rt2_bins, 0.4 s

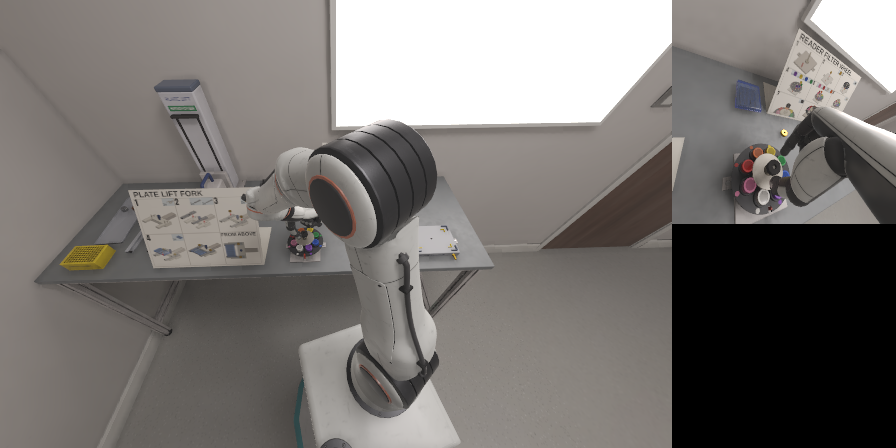R 566 82 112, 1 -1 -100, 60 -80 1, 24, tips 19 35 177, 22 98 178, 10 63 93, -14 59 83, -31 58 75. Base. Camera 15 133 767, 62 -20 -76, -31 -95 0

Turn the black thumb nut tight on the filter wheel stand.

0 109 133 167 128 128 128 186 128 126 128 128 130 128 127 129 135 128 127 133 128 127 131 128 128 128
